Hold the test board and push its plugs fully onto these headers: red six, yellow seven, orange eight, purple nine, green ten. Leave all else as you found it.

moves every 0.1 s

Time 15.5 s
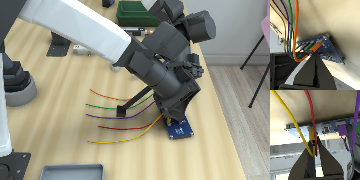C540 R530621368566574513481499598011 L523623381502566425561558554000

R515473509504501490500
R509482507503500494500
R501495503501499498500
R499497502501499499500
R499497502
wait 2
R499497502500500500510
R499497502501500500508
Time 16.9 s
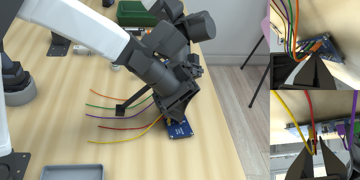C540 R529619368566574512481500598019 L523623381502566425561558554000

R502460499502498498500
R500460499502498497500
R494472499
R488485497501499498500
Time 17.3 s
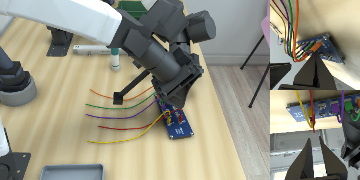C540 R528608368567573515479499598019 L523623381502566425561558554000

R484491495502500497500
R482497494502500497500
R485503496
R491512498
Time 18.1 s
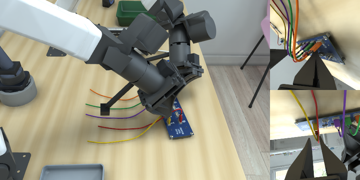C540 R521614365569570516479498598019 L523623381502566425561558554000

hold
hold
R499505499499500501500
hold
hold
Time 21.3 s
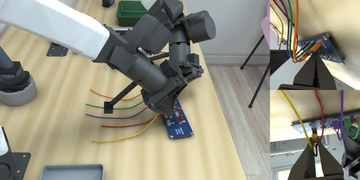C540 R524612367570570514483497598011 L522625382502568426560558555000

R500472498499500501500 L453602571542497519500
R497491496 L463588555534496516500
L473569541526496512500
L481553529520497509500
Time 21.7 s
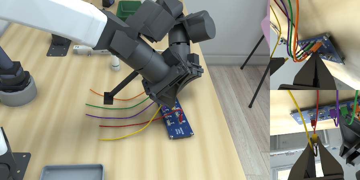C540 R524608367568572514483498598011 L522623381503566425561559554000

L481551527519497509500
hold
L481552527
hold
R499498497 L482548525518498508500
R499493498 L490528514510499505500
R500488500 L498506505503500502500
R504487504 L497494508501501501500
R511488509 L495486514501504501500
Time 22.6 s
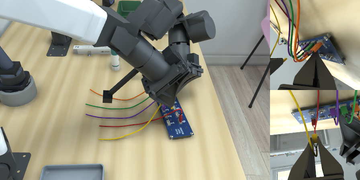C540 R523606367568572514482498598011 L522622381501565424560560552000

R517493514501501498500 L500483517501512500500
R519501516501500498500 L510482516500519499500
R512513512500500499500 L521487509498516498500
R505523507499500500500 L522499504499508498500
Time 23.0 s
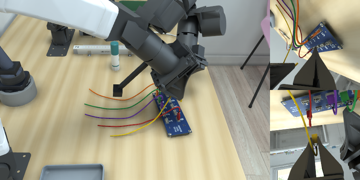C540 R529606371569571514482497598011 L525617387487566426570559540000

R500525504 L515513499500502500500
R498525502 L510521495500500501500
R497522502 L504524496500500502500
R496519502499501502500 L499525501502500502500
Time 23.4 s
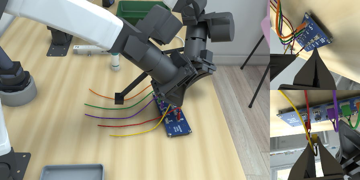C540 R529613373570570514482498598011 L529622386486566426571559539000

R496516501 L494538512510500503500
R497513500 L490556524518499505500
R497509499499500501500 L489560526519499505500
L488559525519499505500
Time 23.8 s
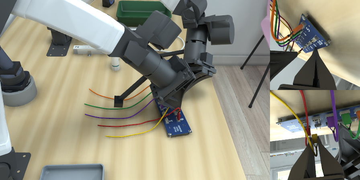C540 R528616373569571514483498598011 L529624386486566426571558539000

hold
R498506500
R498505500
R498498502499499500500
R497493504499498499500
R496498504499499500500
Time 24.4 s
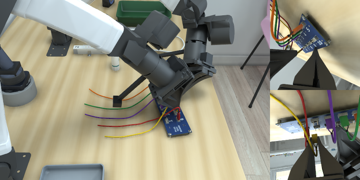C540 R527617374569571514481499598011 L529624386486566426571558539000

R497504503500500500500
R499505502
hold
R499505500499500501500
R498505499
hold
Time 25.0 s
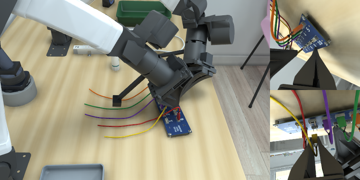C540 R527617375569571515481498598011 L529624386486566426571558539000

R498505500
R499506503
R500507505500499500500
R500508504500499500500
R500509502499500501500
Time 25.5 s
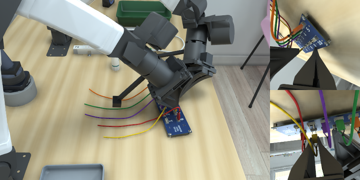C540 R527618376569571515480498598011 L529624386486566426571558539000

hold
hold
hold
R480528487493499511500
R463547475487499520500
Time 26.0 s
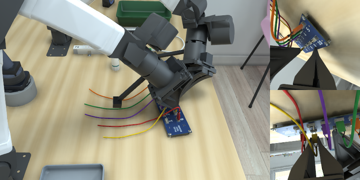C540 R527619376568571515481498598011 L529624386486566426571558539000

R451558468484499526500
R441567463481499530500
R433572461480498534500
R425575457479498537500
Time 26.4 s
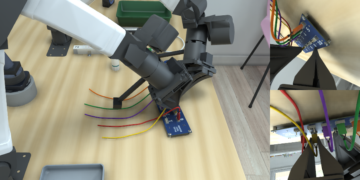C540 R527621376567573514481499598011 L529624386486566426571558539000

R418578454478497540500
R419574454
R449550472486499525500
R484520491495500509500
R505495502501501498500
R516478509506501491500
R509486506504500494500
R500499502501499499500
R498502500501499500500
hold
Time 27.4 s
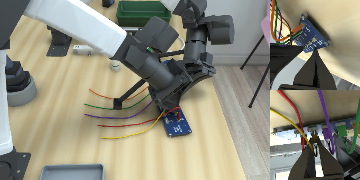C540 R528621376568572514482498598011 L529624386486566426571558539000

hold
R498502500500499501510
R498502500500499501508
hold
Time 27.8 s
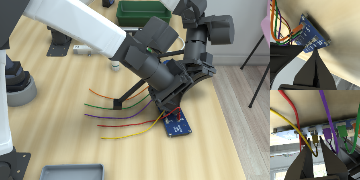C540 R528621376568572514481499598020 L529624386486566426571558539000

hold
R498499501
R497491500
R496479499500500501500 L489556525518499505500
R496463502 L493541519514499503500
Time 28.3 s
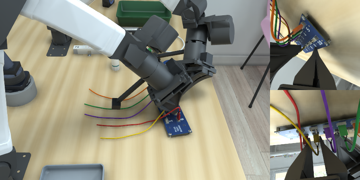C540 R526619375567573513481500598019 L529624386486566426571558539000

R499452505 L496524511508499502500
R498457510502501497500 L497511506504500501500
R495471515 L496498500501501500500
R487488522501501499500 L495486502501501500500
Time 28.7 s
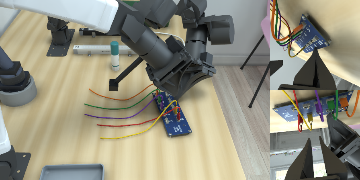C540 R525606378568572513482499598019 L528622385486565425571559538000

R481496529 L492474503502503500500
R480499531 L490464504501509500500
R484502528500500500500 L490460503499515498500
R489508520 L492470502498517497500
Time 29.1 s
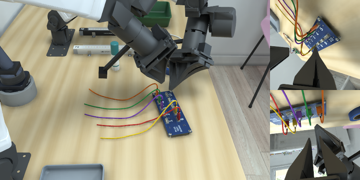C540 R518605389569571514482497598019 L524613388477566429573560532000

R493513512 L493488503498515497500
R496514507499499500500 L493508505498508498500
R499515504 L492520506498502498500
R500519501 L489529506
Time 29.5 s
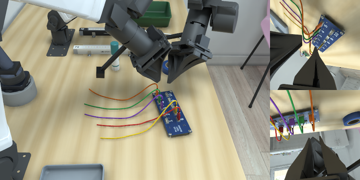C540 R516609393569571515481497598019 L522612390472566430580556521000

R499522500 L491528505500500500500
R499522499 L494522502500500500500
R499519498 L497519503502500501500
R499514498 L500530513508500499500
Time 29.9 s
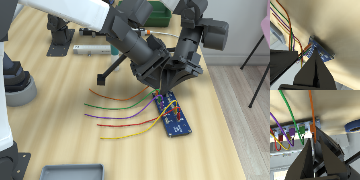C540 R516615392568572515481498598019 L519623391470565431578559521000

R498510498 L502549524516501498500
L501552524517502498500
L500551524
hold
hold
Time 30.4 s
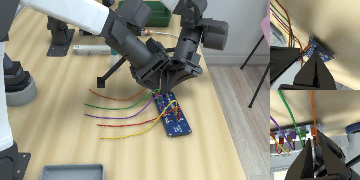C540 R516616392568571515481497598019 L519624391470566431579558522000

R502509499
R505512498499501501500
R503515499
R502515498498500502500
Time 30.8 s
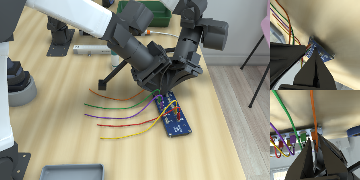C540 R517619392568572514482498598019 L519624391470566431579558522000

R501511499
R501507499499500501500
hold
R501504500500500501488
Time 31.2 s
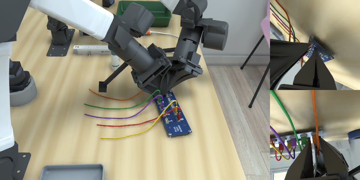C540 R517621392567573513482499598015 L519624391470566431579558522000

hold
R501504499
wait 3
R510485507503501495500 L500560528520502497500
R518466514508501490500 L499568532523503497500
R523449517511502486500 L500569534
R525437518512502484500
R516443510507501491500 L499569533523503496500
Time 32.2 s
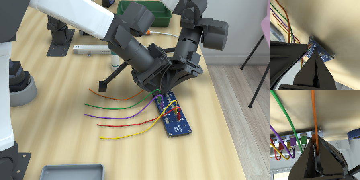C540 R517619392568573513482499598012 L519624391470566431579558522000

R504454502502500498500 L500568533
R501466500501500500500 L501560530520502497500
L500552525517501498500
R501489498 L500551524
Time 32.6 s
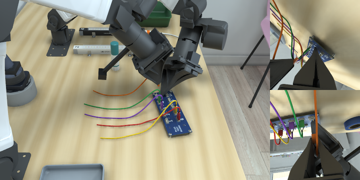C540 R518611392566574513481499598012 L519624391471566431579558521000

L500551524517502498500
hold
hold
R501483498 L500537518513501499500
R502476497 L501523511508501499500
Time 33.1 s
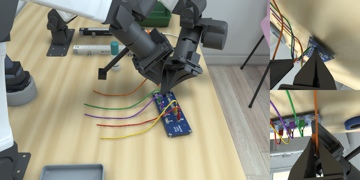C540 R517610392566574513482499598012 L519623391471566431579558521000

R504474496502499498500 L499511505504501500500
R507479494 L499498501501500500500
R511487488 L500486501501500500500
R516494485 L502475500
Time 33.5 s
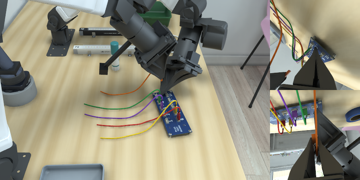C540 R520604389567573514481499598012 L518622391469565430577560521000

R516500485501500498500 L511473498501498499500
R514505488 L520481496501493499500
R508515490500500499500 L523490493501488498500
R504521492 L523500495500485497500
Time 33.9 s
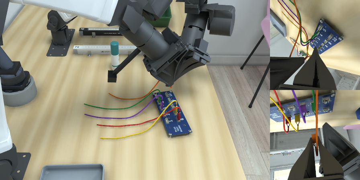C540 R525606384568572514481499598012 L524613389476565428576558527000

R502524494 L518513499500486498500
R501524496 L510521502500489499500
R501522497499500502500 L503523503501494501500
R501519496 L497523505503497502500
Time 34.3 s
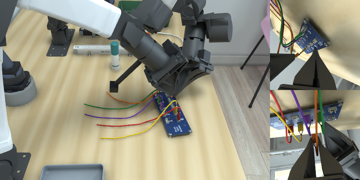C540 R526613383568572514481498598012 L527623388485566426571559538000

R501515496 L496537515511499502500
R500511497 L493558528519499503500
R500508499499499501500 L492561530521499503500
L492560530
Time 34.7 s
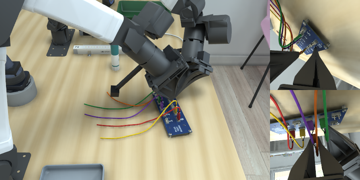C540 R526616382568572514481499598012 L527624388485566426571559538000

hold
L492560530
hold
R503506499500500501500
R505506499500501500500
R504509499499501501500
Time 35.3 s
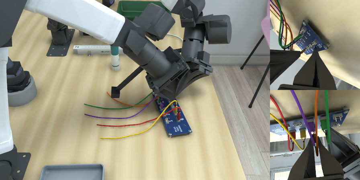C540 R526617382568572513482499598012 L527624388485566426571559539000

R502511500
R502509501499500501500
R502504501
hold
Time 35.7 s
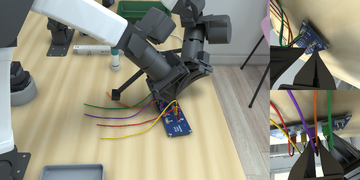C540 R526619382567574512482500598012 L527624388485566426571559539000

hold
R504491501502500498500
R504483502503500496500
R502486503502500497500
R500493502501500499500
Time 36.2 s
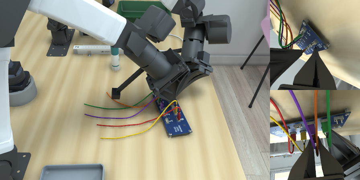C540 R526618382567573513481499598012 L527624388485566426571559539000

R498497502500499500500
hold
R502495502501500499500
R505495501501501498500
R505497501
R505500500
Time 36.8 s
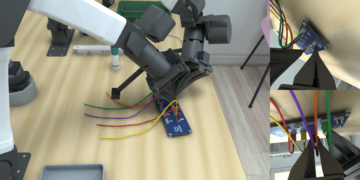C540 R527618382567573513482499598012 L527624388485566426571559539000

R504505500500500500500
R502510499
R501510498499500501500
hold
hold
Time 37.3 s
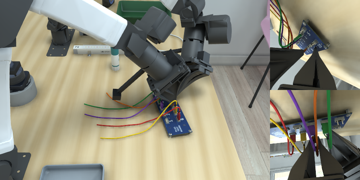C540 R527619382568573513482499598012 L527624388485566426571559539000

R480528488494499511500
R460548478488498520500
R448558471485497526500
R440567463482497530500
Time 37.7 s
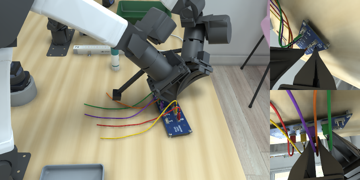C540 R526620382566574513481499598012 L527624388485566426571559539000

R433572459480497533500
R427576454479497535500
R421579450477497538500
R421576451
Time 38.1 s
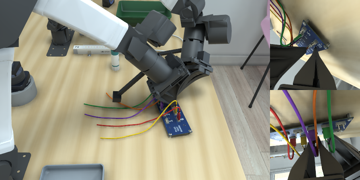C540 R526622382566574513481499598012 L527624388485566426571559539000

R449548469485498524500
R479518489495499508500
R500495501501500498500
R512480508505500492500
R507488506503500496500
R499500501501499500500
R497502500500499501500
R497502501
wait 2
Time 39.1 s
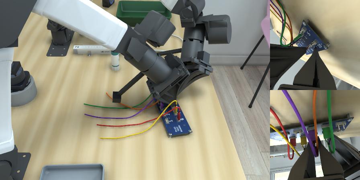C540 R527621382568572513482499598012 L527624388485566426571559539000

R497502500500499501510
R497502500500499501507
hold
hold
R497496500
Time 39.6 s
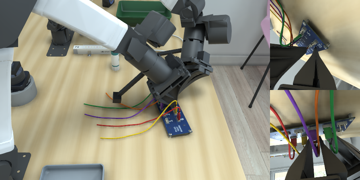C540 R527621382568572513482499598019 L527624388485566426571559539000

R496484500
R495470501 L494550525517499503500
R498456502502500499500 L497532516511499502500
R497457502 L498516509506499501500
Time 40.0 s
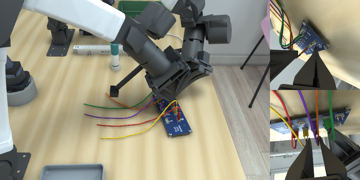C540 R525613381566574513481500598019 L527623388485566426571559538000

R493469499 L500503503502500500500
R487483496502500498500 L501490500500500499500
R482490496502500497500 L501478499
R480496496502500497500 L499469498
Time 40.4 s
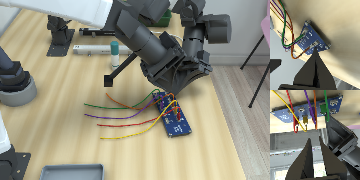C540 R521605380568572514481498598019 L526621388483565426570561538000

R484501497 L494466499500499497500
R490505498501500499500 L490472499500500496500
R493508499 L489484497499500495500
R496512499 L490502496499500496500
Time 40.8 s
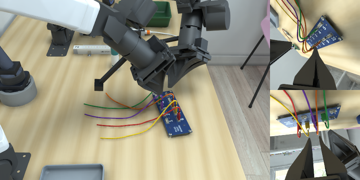C540 R516608379568571515481498598019 L524613387486565426572559538000

R498516499500500499500 L490519498
R499518500500500500500 L491528500501500500500
R499518500 L492529502502500502500
R498517500 L494535509507500503500
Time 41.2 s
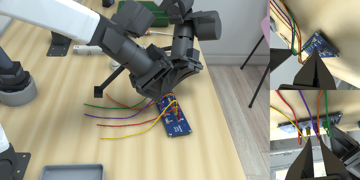C540 R516613379569571516481497598019 L520622387486566426572558538000

R498514499 L493554524516499504500
R498510499499500501500 L491561531520499504500
R498506500499500501500 L489561530520499505500
R499505500
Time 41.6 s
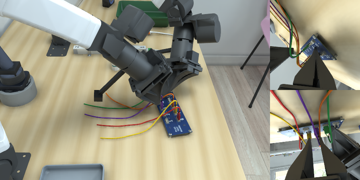C540 R516615379569571516481497598019 L520624388486567427572558539000

hold
hold
R501508497
R502513495
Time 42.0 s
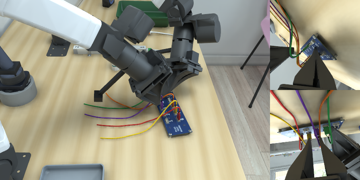C540 R516616378569571515481498598019 L520624388486567427571558539000

R501517496
R500518497
R500512502499500501500
R501506508
